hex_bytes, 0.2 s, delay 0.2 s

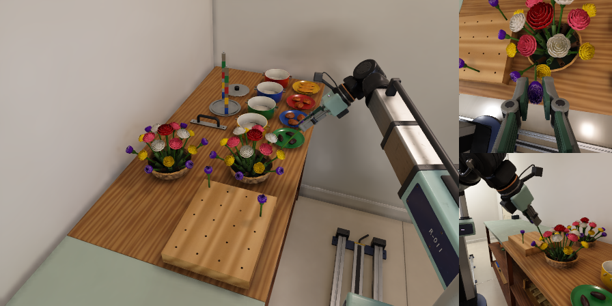R 238 593 860, -71 70 -5, 16 24 96, 16. Camera 773, 1 64 77, 100 -1 0

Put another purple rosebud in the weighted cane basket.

7188E092C839871802D9A
